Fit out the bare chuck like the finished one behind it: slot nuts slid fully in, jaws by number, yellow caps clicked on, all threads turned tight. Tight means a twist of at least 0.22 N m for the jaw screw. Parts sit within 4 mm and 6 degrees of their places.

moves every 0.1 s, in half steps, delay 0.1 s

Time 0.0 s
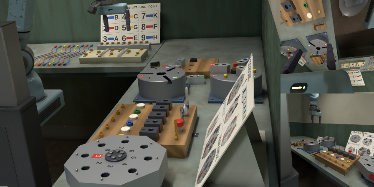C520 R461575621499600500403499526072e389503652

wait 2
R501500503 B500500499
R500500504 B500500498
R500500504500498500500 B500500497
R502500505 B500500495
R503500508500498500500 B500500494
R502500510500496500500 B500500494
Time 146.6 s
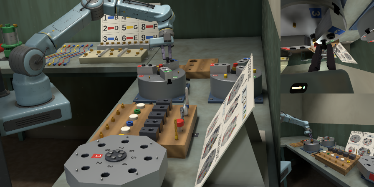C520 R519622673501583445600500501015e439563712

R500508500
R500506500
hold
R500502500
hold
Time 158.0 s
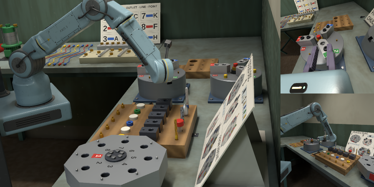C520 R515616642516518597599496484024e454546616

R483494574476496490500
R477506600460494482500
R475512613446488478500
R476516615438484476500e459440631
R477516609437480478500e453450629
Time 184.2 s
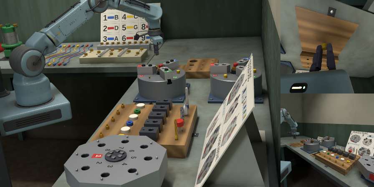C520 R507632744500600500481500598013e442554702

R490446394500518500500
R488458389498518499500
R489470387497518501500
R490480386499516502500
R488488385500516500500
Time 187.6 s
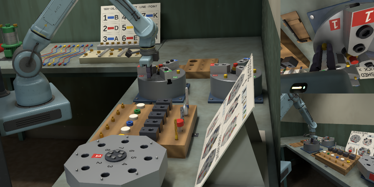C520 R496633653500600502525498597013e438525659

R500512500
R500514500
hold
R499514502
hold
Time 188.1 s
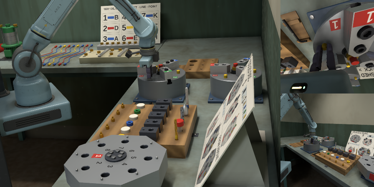C520 R496634653500600501525499597013e439525660

hold
R502500501500500500500
hold
hold
hold
R502500501500500500510
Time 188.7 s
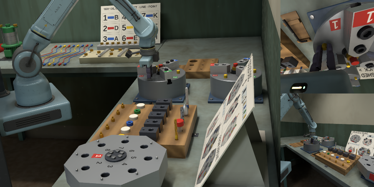C520 R496634653499600501525499597013e438525660

R502500501500500500509
hold
hold
hold
hold
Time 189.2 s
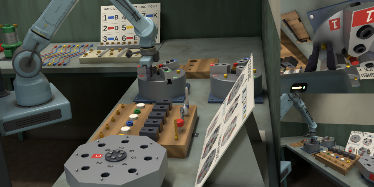C520 R496634653499600501525499597022e439525660

R499494502
R500484500502502501500
R505466489502508501500
R515454474500520500500
R526460453500544500500
R535472435499568502500
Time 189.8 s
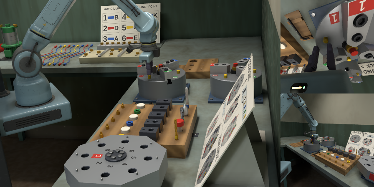C520 R498627651499600502532499595022e436523659

R538484425499584502500
R538488423500594500500
R536492424500596500500
R537492422499598502500
R538492425499594502500
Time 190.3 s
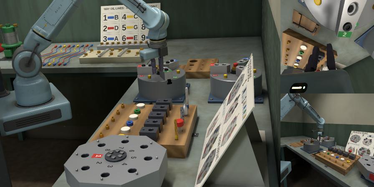C520 R508622629500600501594500535022e445530657

R538492423500596500500
R538494423500596500500
R536492424500596500500
R538492425500594500500
R538490423500592500500
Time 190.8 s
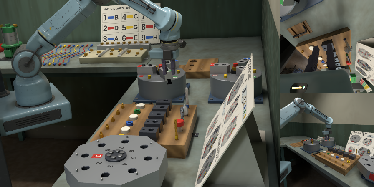C520 R518619610500600501589501454022e454541653

R538490420500580500500
R536490424500560500500
R527490442500534500500
R518494464500512500500
R508496484499502497500
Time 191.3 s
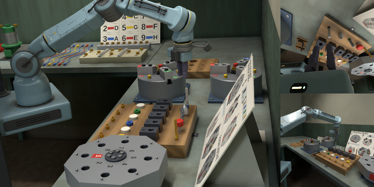C520 R528617589499600501543501410022e464556638

hold
R500500500500500500500
hold
hold
hold
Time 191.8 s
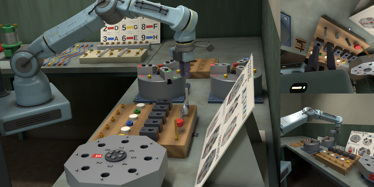C520 R528616588500600501543501410022e464556638

hold
R500486500500500500503
R496474498
R484466483
R469466464499502497500
R446474442497506492500
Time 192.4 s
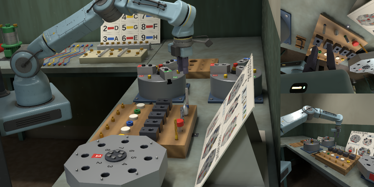C520 R526611585500600501543500410025e463553637

R430484425496510485500
R424494415496514480500e468452488
R422500410496518476500e469458482
R422504410496520473500
R421504411496520471500
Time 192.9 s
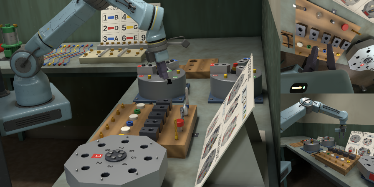C520 R506608564518598496530491405025e454541633

R422504410499522470500
R420504409500522469500
R423504412500520469500
R421504411502518470500
R422504410504518470500
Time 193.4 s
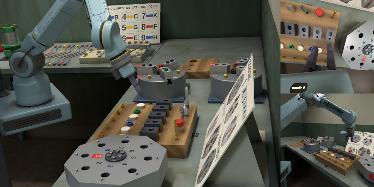C520 R485609539544589489507485401025e443531619

R419502408504518469500
R420502411504518469500
R420502409504518469500
R423504412505516467500
R422502414507514468500
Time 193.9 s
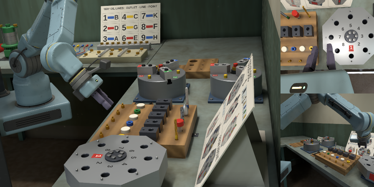C520 R463610514566574483486490402025e430531597

R418502410505512471500
R418502410505510476500e450542417
R427502419504506482500
R437502433503504490500
R454502453
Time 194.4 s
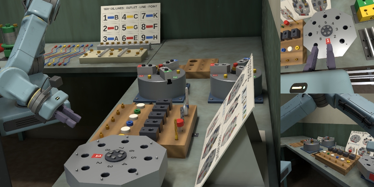C520 R441611491579558480476499403025e416540574

R472502470
R488500487
hold
hold
hold
R502500501501500498500
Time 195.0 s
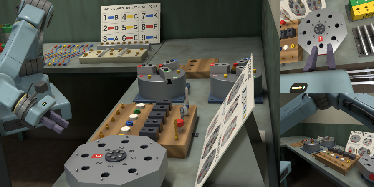C520 R436611486579558479475500403025e411544568

hold
B496495500
R500500500 B489487500
B481477500
B474468500
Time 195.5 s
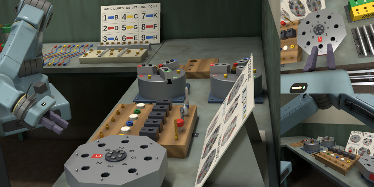C520 R435611483579557479475500403025e410544565

B468461500
B464456500
B461453500
B459451500
B460451500
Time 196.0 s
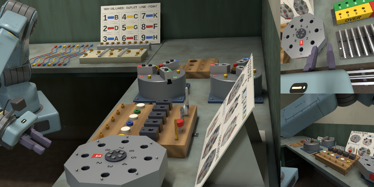C520 R428611456579557480475500403025e403544538

B462453500
B465458500
B470464500
B477472500
B483480500
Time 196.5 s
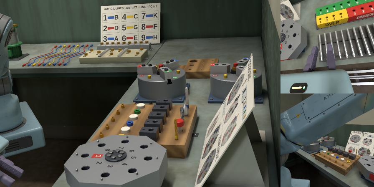C520 R420611423580557480475501403025e394544504

B490488500
hold
hold
hold
hold
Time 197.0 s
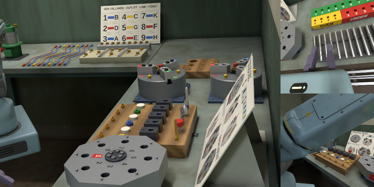C520 R419611418580557480475500403025e393544500

hold
R496508507
R493518514
R488534528500500496500
R485548539497500492500
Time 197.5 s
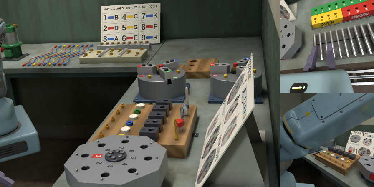C520 R417615421580556479475500403025e393544500

R477562551496500487500
R472572560496500482500
R471578562496500482500
R473576563496500482500
R478564554496500485500
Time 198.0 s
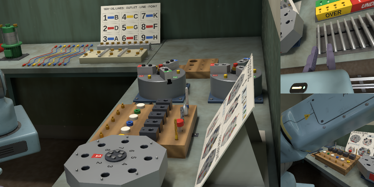C520 R410634437588542477474500403025e386547495

R479556546498500490500
R487538531498498495500
R490524520
R496510509
hold
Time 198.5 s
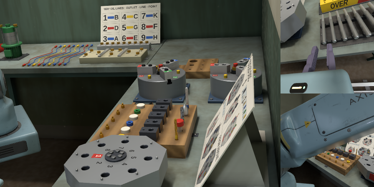C520 R407643445590537476475500403025e382552491

hold
hold
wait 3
R500508500508504497500
R501516503518508491500
R502518505535514479500
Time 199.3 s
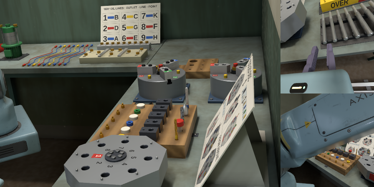C520 R407644445590537476473504404025e382554490

R501518507553520470500
R497516510567522464500
R495516511576522460500
R494518508580518457500
R497520505580516457500
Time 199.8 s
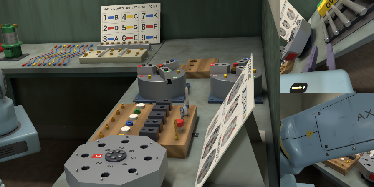C520 R407648447594523475466557425025e378561485

R501522503581512458500
R506520501577508458500
R509516500564506467500
R513512497548502475500
R520506496528500485500
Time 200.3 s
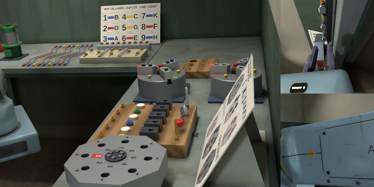C520 R408654448597504475493599488025e374573480

R521502495
R517500497501500498500
R505500498500500500500
hold
hold
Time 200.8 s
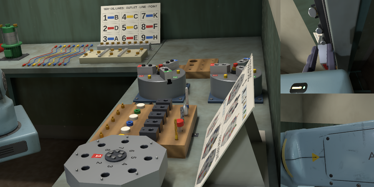C520 R412655447597500475500600500025e377576479

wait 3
R502500501
R507500499
R512500499
R512500499
R512500499
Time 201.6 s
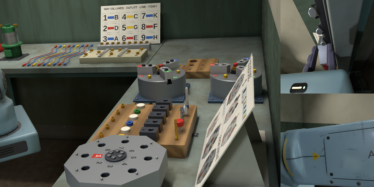C520 R413654447597500475500600500025e378576480

R510500498
R510500498
R508498497
R508500497
R508500497
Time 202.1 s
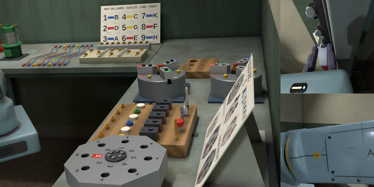C520 R416654447597500475500600500025e380576480

R507500499
hold
hold
R500498500500502500494
R500496500500502500475
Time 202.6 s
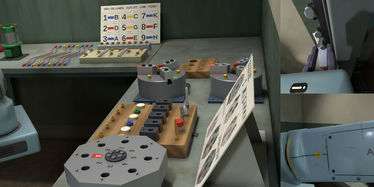C520 R417654446597500475500600500025e381576480

R501498498500500500500
hold
hold
hold
hold
